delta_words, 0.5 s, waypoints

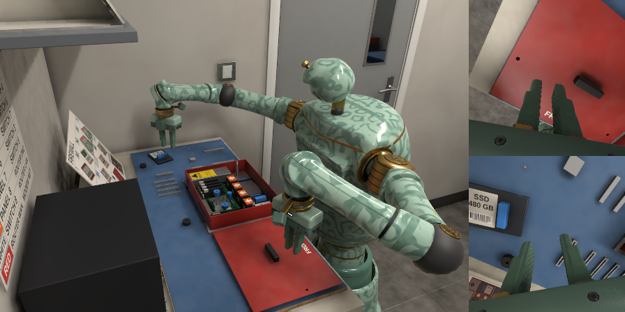R -254 593 1235, 1 100 0, 90 -1 -43, 32. L 143 574 641, 1 100 0, -66 0 75, 14. Base. Camera 703, 0 46 89, 100 -1 0

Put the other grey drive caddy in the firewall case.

R left 45 down 33 away 56 cw 27 L right 0 B500500500
